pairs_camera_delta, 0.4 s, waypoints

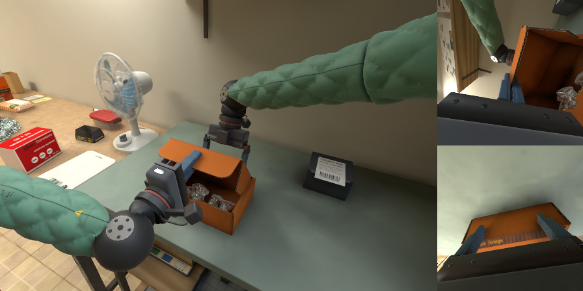R 10 63 640, -18 95 23, 89 26 -38, 110. L -51 27 476, 46 -57 68, 4 78 63, 2. Base. Camera 452, 3 -85 -52

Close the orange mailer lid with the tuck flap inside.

R: position x=+0 y=+0 z=+0 rotation rx=-0.2 ry=+0.0 rz=+0.0 | L: position x=+1 y=+5 z=+5 rotation rx=+9.9 ry=+2.9 rz=-4.1 grip=+40 | base forward=+0 left=+0 turn_left=+0.0
